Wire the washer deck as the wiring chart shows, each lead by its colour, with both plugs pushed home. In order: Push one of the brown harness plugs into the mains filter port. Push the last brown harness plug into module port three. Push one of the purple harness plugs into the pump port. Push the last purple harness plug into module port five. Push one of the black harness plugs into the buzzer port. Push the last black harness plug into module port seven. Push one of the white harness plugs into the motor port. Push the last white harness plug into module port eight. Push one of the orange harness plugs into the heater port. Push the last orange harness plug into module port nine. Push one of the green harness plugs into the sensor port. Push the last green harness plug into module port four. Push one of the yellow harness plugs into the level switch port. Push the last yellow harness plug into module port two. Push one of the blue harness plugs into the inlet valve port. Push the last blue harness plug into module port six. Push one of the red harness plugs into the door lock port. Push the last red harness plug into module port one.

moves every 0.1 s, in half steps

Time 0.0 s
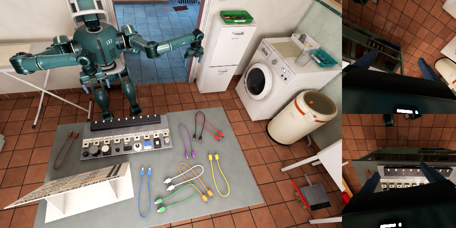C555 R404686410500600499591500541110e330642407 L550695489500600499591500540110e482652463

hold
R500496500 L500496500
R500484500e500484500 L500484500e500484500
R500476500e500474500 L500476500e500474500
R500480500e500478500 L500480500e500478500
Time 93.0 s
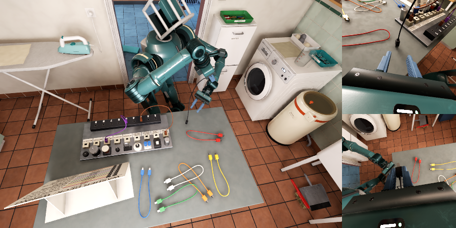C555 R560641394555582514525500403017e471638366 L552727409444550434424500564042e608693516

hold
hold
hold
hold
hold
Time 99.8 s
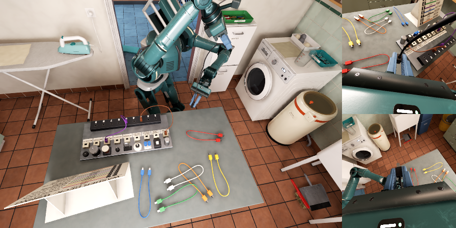C555 R564595394568573495492500400017e482614384 L541691391455560434416497555013e604667492

R500480497 L500478497
R502494499 L500492497
L500500500
hold
L500500500500498500500 B499499499
B498497496
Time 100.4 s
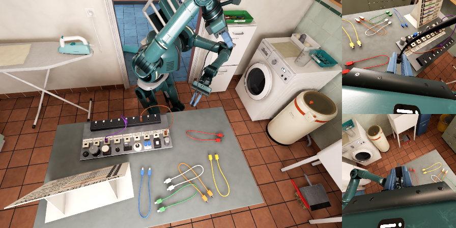C555 R565593394569572494491500400017e482612386 L541689391455560434416497554013e603665492

B494494489
B490489481
B486484473
B482480466
B478476459
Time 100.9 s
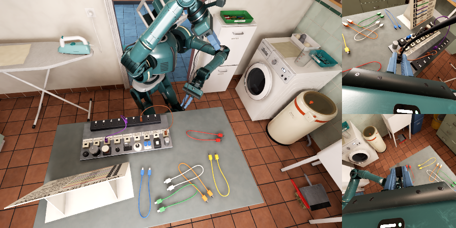C555 R548593386568573488483500401017e465612385 L524689385450560437420497561013e594665481

L498500501 B475473454
B472470449
B470468444
B468467440
B467465438
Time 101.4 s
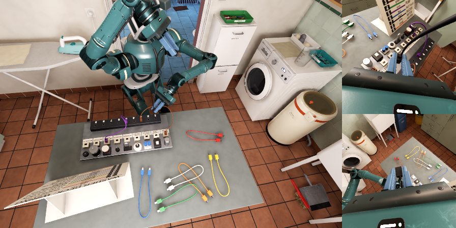C555 R504593374564572475464500407017e422612389 L480690378439560448434497575013e568665458

B466464438
B466465438
B466465438
B468466440
B469468443
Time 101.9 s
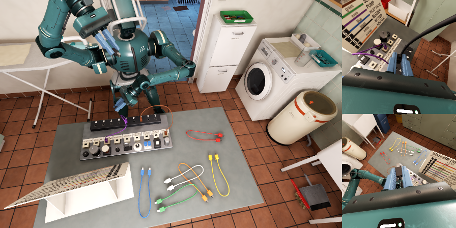C555 R450593372557572461443500418017e374612405 L428689380429560464453497588013e532665438

B472470448
B474473452
B477475457
B481479464
B485483471
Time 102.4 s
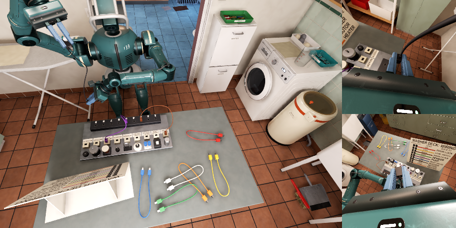C555 R410593378549572452430500429017e342612424 L390689390424560477469498595013e503665429

B489488478
B493492486
hold
hold
hold
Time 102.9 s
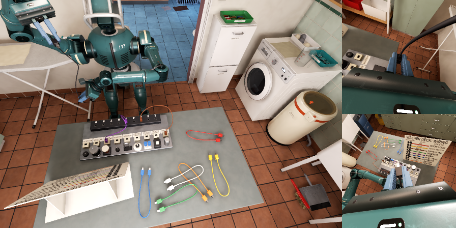C555 R400593381547572449427500432017e334612429 L381689394423560480473498596013e495665428

hold
hold
hold
hold
hold
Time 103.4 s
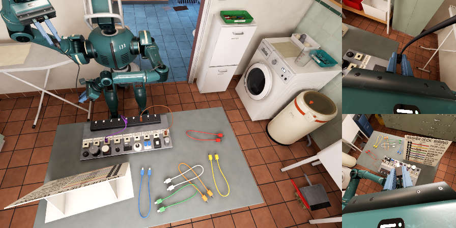C555 R401593381547572449427500432017e334612429 L382689394423560480473497596013e496665428

hold
hold
hold
R486506481501508504500 L519498489497490502500
R471512457503516508500 L541496478491478504500
R462524431505528511500 L567492463485462506500
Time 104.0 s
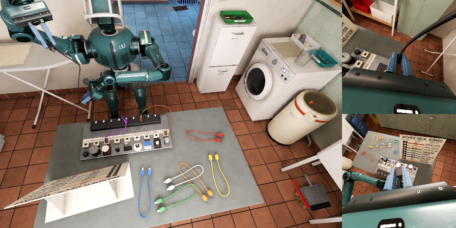C555 R397595375540575447422498438017e335612429 L387689390424557469463501593013e500664429

R461534417507538512500 L586490455483448507500
R490538425506540508500 L586488459487438502500
R529540444505540504500 L575488467492434499500
R568542470503538500500 L559490479499432498500
R595542490501534494500 L545500490506430498500
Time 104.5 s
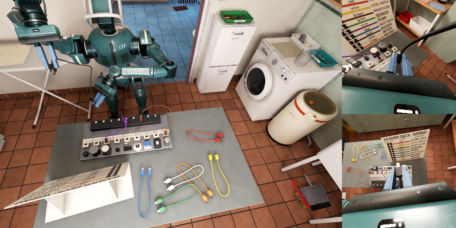C555 R403605360516579441405497470017e347612425 L407687382455553428418507557013e507662433

R602538504500534493500 L533512498509430498500
R594536510501538494500 L526526501511432502500e433492472
R565534507505546496500 L526546501508432504500
R530532503506550498500 L527562500505434506500
R496538495508544501500 L526578498501444504500e445526483
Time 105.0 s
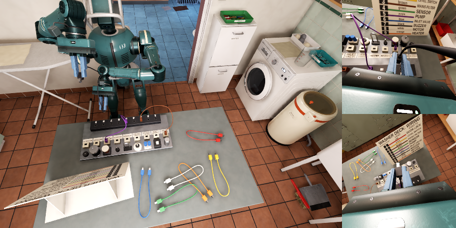C555 R420615361495581441400501509017e367611425 L415698381501558418400501499013e491664427

R480550493508536501500 L520590497498458504500e447502489
R481568494506522501500 L512594496497476502500e462502493
R490580497503508500500 L506590498500490500500e476524495
R498568501 L501572502e489530495
R500550503 L500550503
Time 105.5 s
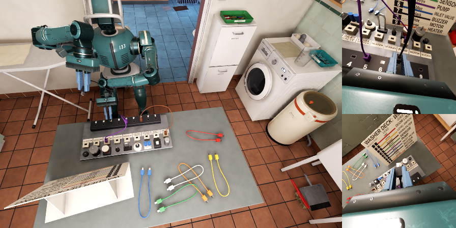C555 R417632360487583445403500523017e363616421 L417720381514557419401500483013e483669425

R500524503 L500524500
hold
hold
hold
hold
